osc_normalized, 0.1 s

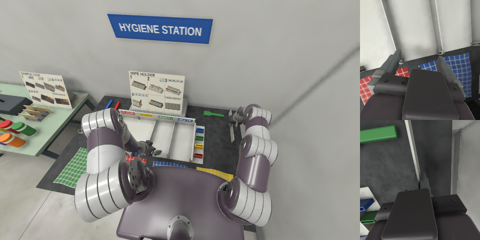R 609 -315 53, 21 0 -98, 0 -100 0, 8. L 289 232 117, 40 -18 -90, -38 -92 1, 94. Base. Camera 15 11 873, 57 9 -82, 16 -99 0

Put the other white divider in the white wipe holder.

[-0.066, 0.019, 0.062, 0.000, 0.000, 0.000, 1.00, 0.000, 0.000, 0.000, 0.000, 0.000, 0.000, -1.00, 0.000, 0.000, 0.000]
